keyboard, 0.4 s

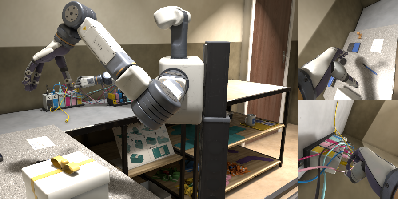R -489 325 1843, -84 26 47, -51 -10 -85, 0, tips 17 38 106, 19 53 108, 7 45 63, -11 43 56, -22 42 51. L -291 143 818, 0 100 0, 99 0 -11, 96, tips 15 12 123, 21 -106 124, 4 -106 125, -13 -107 122, -28 -104 102. Base. Camera 458, 0 22 98, 100 0 0

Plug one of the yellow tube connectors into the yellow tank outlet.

R> f1 z3 thumb -2 -18 7 index -4 22 6 middle 0 -3 8 ring 0 -2 6 little 1 -2 5
